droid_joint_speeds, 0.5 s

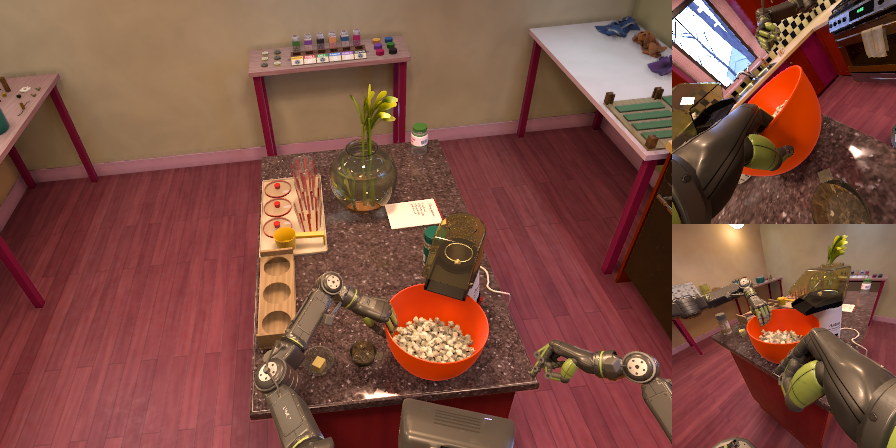R joints 69 70 -57 104 134 -59 -1, 429 -184 1144, -32 66 -68, 79 58 19, 0, tips 21 44 80, 18 47 124, 6 44 75, -10 40 66, -23 39 60. L joints 72 41 -58 62 123 -85 -74, 546 194 1039, -2 -33 -94, 4 94 -33, 0, tips 17 -42 123, 21 -56 125, 3 -50 125, -12 -47 121, -28 -50 109. Torso joints 452. Base. Camera -341 28 2267, 71 23 -66, 24 -97 -7

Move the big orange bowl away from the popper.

[0.00, 0.00, 0.00, 0.00, 0.00, 0.00, 0.00, 1.00, 0.000, 0.000, 0.000, 0.000, 0.000, 0.000, 0.000, 0.000, 0.000, 0.000, 0.000, 0.000, 0.000, 0.000, 0.000, -0.16, 0.27, 0.06, 0.49, 0.08, 0.18, 0.12, 1.00, -0.003, 0.000, 0.000, 0.000, 0.000, 0.000, 0.001, -0.003, 0.003, 0.000, 0.000, 0.000, 0.000, 0.000, 0.000, -0.001, 0.000, 0.000, 0.000]
